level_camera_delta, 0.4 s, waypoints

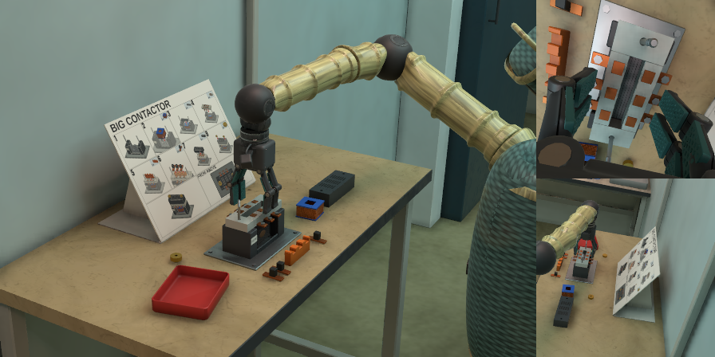R -20 823 1755, 0 100 1, -86 0 50, 74. Camera 937, 1 40 92, 100 -1 0

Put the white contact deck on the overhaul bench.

R499516500500500501500
